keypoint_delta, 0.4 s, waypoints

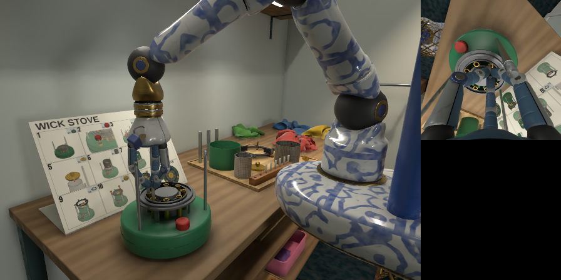R -130 240 545, 0 100 -1, -83 0 56, 3, tips 0 -11 146, 7 4 147, -9 5 146. Base. Camera 394, 0 25 97, 100 -1 0

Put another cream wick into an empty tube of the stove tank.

R500522501497499502504499497t500504498i494497496m506497496 B500500500
